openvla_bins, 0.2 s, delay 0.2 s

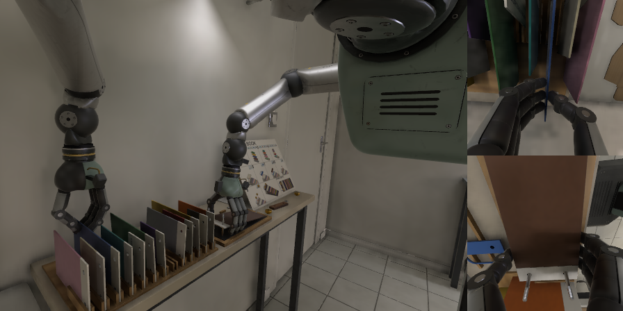R -34 209 733, -16 99 4, 77 15 -62, 95, tips 0 -59 144, 23 54 146, 0 54 146, -23 54 146. L -339 154 522, -5 99 14, -63 8 -77, 0, tips 0 12 145, 23 -6 146, 0 -6 146, -23 -5 146. Base. Camera 1166, 5 -99 -14

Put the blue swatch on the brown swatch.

128 129 128 128 128 128 200 128 130 128 128 127 128 128 127 128 128 128 128 129 128 128 128 128 128 0 128 128 128 128 129 128 128 129 127 128 128 128 128 128 128
